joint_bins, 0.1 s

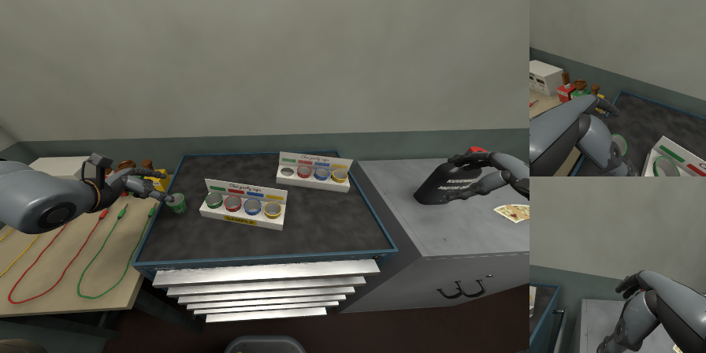R joints 85 146 -106 122 -65 10 -172, 452 -480 157, 52 18 -84, 80 -45 40, 88, tips 16 -6 123, 28 99 124, 6 99 125, -17 98 121. L joints 104 133 -111 138 -103 35 -91, 454 273 118, 36 -60 -72, -78 -61 12, 60, tips 17 6 123, 28 -97 125, 6 -44 75, -13 -41 67. Torso joints 665. Camera 132 0 464, 73 0 -69, 0 -100 0

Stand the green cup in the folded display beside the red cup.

128 128 128 128 128 128 128 233 128 128 128 128 128 128 128 128 128 128 128 128 125 128 125 126 127 123 125 158 128 128 128 128 128 128 128 128 128 128 128 128 128
